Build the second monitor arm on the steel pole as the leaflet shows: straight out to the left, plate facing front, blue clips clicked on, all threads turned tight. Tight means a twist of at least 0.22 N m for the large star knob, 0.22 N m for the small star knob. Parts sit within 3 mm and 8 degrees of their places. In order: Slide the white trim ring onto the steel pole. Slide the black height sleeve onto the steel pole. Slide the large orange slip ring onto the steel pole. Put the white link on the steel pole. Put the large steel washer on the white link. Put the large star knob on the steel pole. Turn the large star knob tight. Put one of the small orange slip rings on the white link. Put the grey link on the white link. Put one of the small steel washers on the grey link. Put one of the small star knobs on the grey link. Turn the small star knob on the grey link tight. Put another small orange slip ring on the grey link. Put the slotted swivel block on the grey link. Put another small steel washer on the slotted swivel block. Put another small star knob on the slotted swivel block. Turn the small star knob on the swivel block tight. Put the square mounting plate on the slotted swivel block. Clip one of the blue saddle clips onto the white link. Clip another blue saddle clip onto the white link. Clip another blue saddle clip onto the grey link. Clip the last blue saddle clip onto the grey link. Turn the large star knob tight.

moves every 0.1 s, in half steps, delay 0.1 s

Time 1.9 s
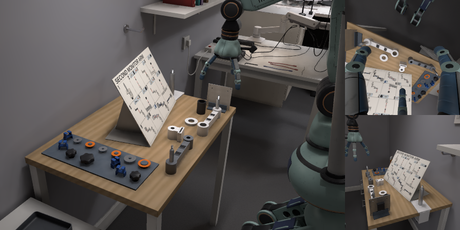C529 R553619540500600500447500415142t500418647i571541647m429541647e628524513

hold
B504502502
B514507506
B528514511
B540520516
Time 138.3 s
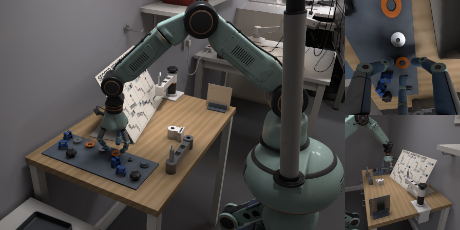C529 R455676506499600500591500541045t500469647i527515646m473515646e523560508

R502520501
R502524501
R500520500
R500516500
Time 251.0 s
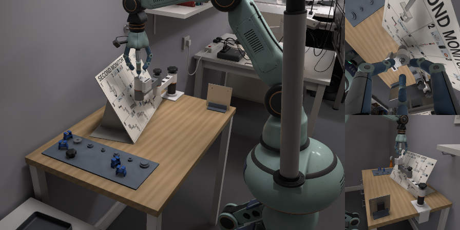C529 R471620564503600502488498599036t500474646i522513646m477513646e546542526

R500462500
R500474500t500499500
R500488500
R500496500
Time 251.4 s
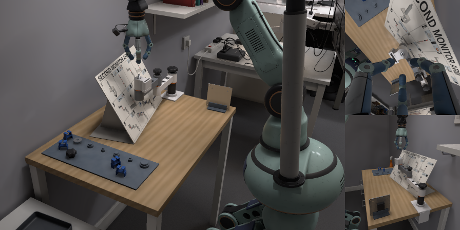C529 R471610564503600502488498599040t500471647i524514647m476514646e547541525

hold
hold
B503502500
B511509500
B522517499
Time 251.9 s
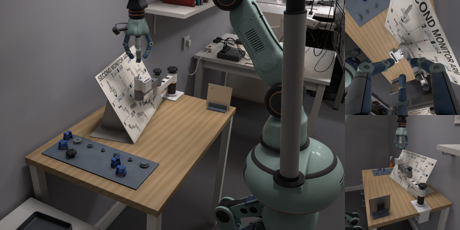C529 R471610564503600502488498599041t500472647i525514647m476514646e546541525

B531524499
B535527499
B533526499
R502498501 B527521499
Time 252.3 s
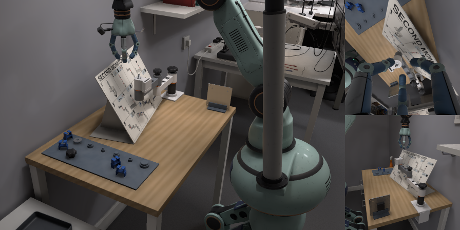C529 R456610561503600502488499599041t500472647i525514647m476514646e532541522

B517513500
hold
hold
hold
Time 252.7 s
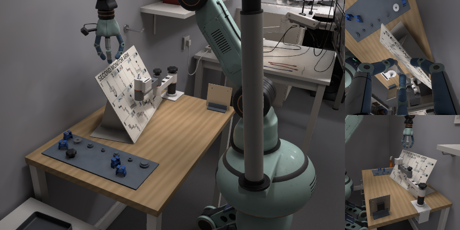C529 R445610559504600502488498599041t500472647i525514647m476514646e521542521

hold
hold
hold
hold
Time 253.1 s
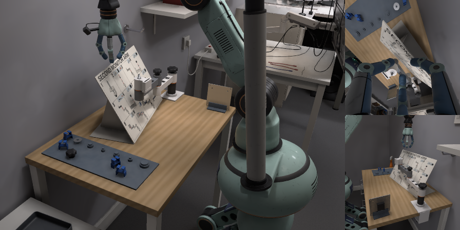C529 R446610559503600502488498599041t500472647i525514647m476514646e522542521

R479502481500492500500
R453506461500484500500
R433510446498480499500
R423514437498476501500
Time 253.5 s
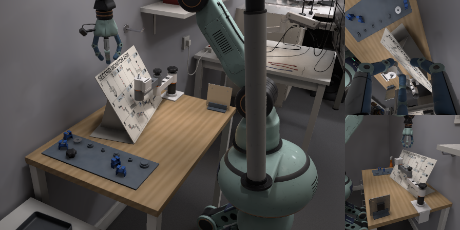C529 R441610555503600502483498598041t500472647i525514647m476514646e519544520

R422526433498472501500
R431540431499472502500
R444560435499472502500
R458574439498472501500
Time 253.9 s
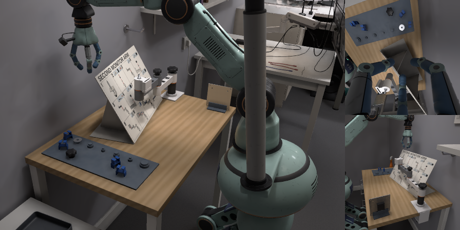C529 R425616541503600502464500593041t500472647i525514647m476514646e507553517

R467588450497472503500
R476596462499472504500
R485602473499472502500
R489604480498472501500
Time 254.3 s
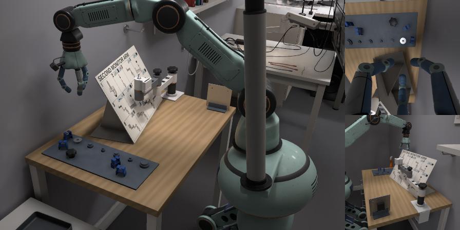C529 R417634530502600501445500583041t500472647i525514647m476514646e500559513

R492608485497472503500
R495606490499474504500
R498598493499474502500
R499590496499476502500
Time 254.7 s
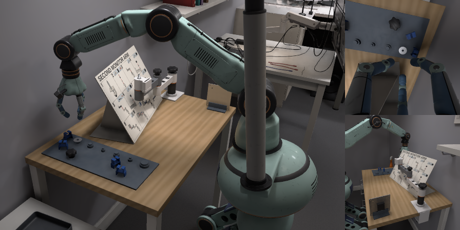C529 R415660526501600500427500568041t500472647i525514647m476514646e494568513

R501570498499484502500
R502550501499490502500
R500532500
R500522500500498500500
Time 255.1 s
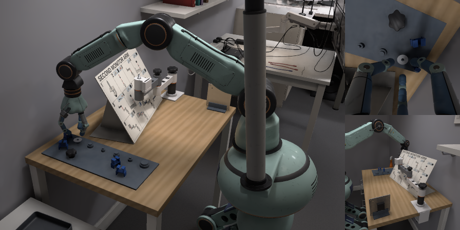C529 R415673526500600500420500560041t500472647i525514647m476514646e492572513

hold
hold
R500500500
hold
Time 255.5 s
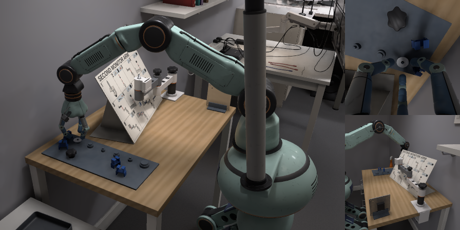C529 R415676526500600500419500559041t500472647i525514647m476514646e491573514

hold
hold
R500510500
R500520500502500501500
R500524500
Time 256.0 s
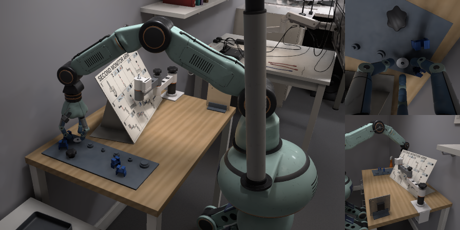C529 R415678526500600500419500559041t500472647i525514647m476514646e490574514

R500522500
R500516500
R500512500
R500508500
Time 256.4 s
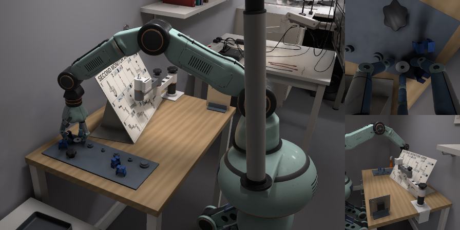C529 R415682526500600501419499559041t500472647i525514647m476514646e490576514

hold
hold
Rt500505500i495497500m504497500
hold
Rt500505500i495497500
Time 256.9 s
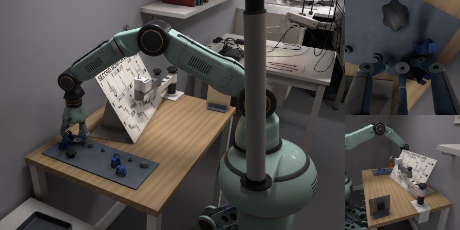C529 R415683526500600501419499559036t500474647i523513647m477513647e489577514

Rt500505500i495497500m504498500
Rt500505500i495497500m504498500
Rt500501500i497499500m504498500
Rt500502499i496498498m503498499
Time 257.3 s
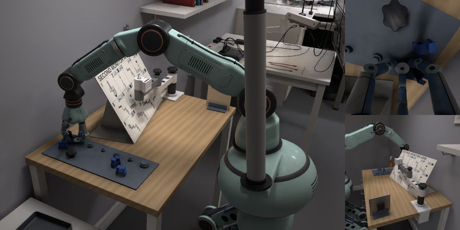C529 R415683526500600501419499559028t500479647i519511648m481511647e489577514

Rt500506497i491495495m507496496
Rt500510496i487492493m511493494
Rt500510496i487493494m512493494
hold
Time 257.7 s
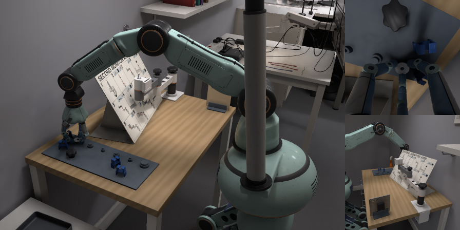C529 R415683526500600501419499559025t500479646i518509646m482510646e489577514

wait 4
R502498501
hold
hold
hold
R500480500
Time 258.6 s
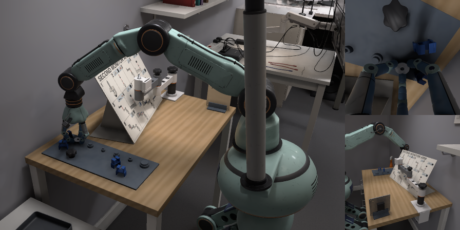C529 R415683526500600501419499559025t500480646i518509646m482511646e489576514

R500454500
R502428501
R502410501
R503398503
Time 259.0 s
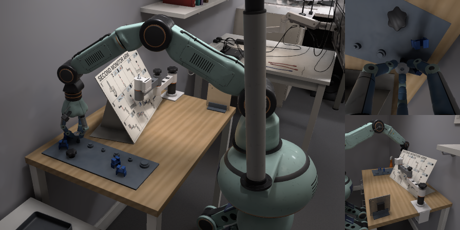C529 R416673526499600501419499559025t500480646i517509646m481510646e492571513

R505392504
R508392507
R512394508
R517396511
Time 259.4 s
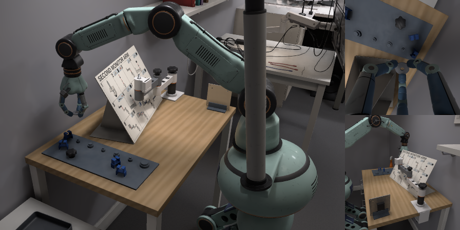C529 R417648527499600501419499559025t500480646i517509646m481510646e500559512

R523396515i487495494m512492494
R532400520
R542408527
R556420538501500498500
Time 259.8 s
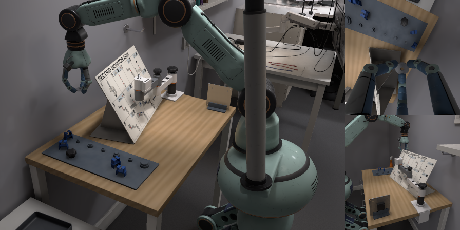C529 R422628530499600501419499559025t500480646i517510646m481510646e506552513

R567438547
R578462555
R584480561
R586490561i489494495m512493494
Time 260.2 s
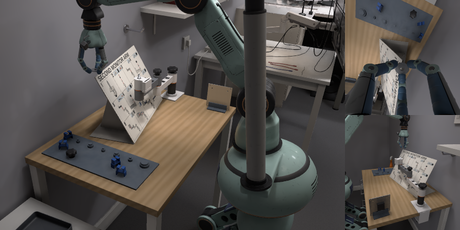C529 R439614542499600501419499559025t500480646i517510646m481510646e523539515

R586496561
R588502562
R586510561
R579526557
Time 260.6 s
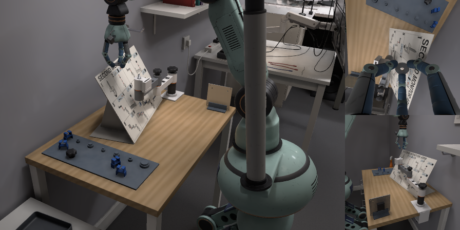C529 R456613553499600501419499559025t500480646i517510646m481510646e532534516

R567540547
R545542532
R525540516
R509532505
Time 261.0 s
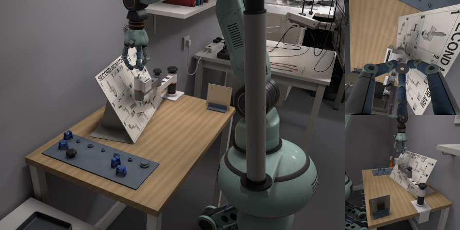C529 R470621564500600501419499559025t500480646i517510646m481510646e538532517

R502522501t500510496m513494494
hold
R498502499
hold
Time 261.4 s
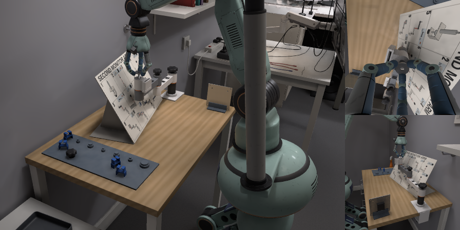C529 R471626564500600501419500559025t500480646i517510646m481511646e537532517

R500500500
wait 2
R502502499502500499500
R503506497
R502510499
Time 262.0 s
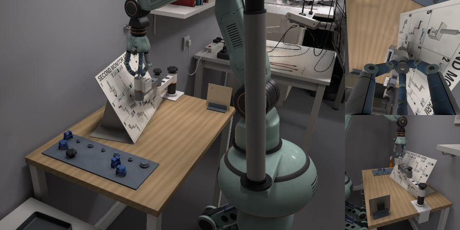C529 R471626564501600502419499559025t500480646i517510646m481511646e537532517

R500514500
R500514500
R500510500
R500506500
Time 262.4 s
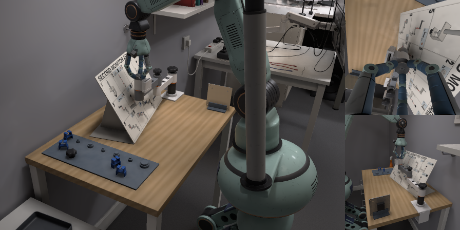C529 R472629564501600502419499559025t500480646i517510646m481511646e537533518

hold
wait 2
Rt500508497i490496496m510493495
Rt500503498i496498498m504497498
Rt500499500i501500500m500501500
